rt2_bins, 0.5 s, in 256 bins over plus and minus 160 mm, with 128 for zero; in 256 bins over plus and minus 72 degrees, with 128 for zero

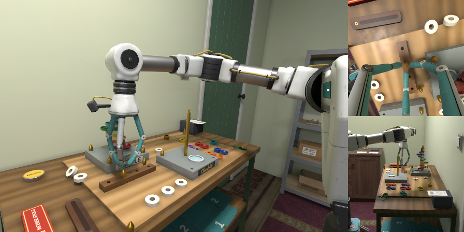R 537 178 71, 0 0 -100, 64 -77 0, 22, tips 0 -18 200, 15 9 200, -14 8 200. Base. Camera 153 497 310, 55 -81 -18, -82 -57 7

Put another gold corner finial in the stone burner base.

0 128 128 115 128 127 128 224 128 128 128 128 128 128 128 128 128 128 128 128
